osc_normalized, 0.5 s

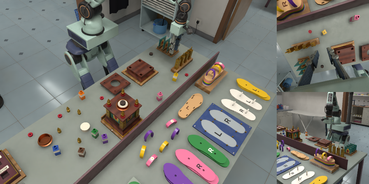R 522 230 983, -1 0 -100, 1 -100 0, 36. Base. Camera 1030 -713 1746, -41 52 -75, 73 68 6

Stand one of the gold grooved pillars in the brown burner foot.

[0.104, 0.540, -0.204, 0.000, 0.000, 0.000, 0.48, 0.000, 0.000, 0.000]
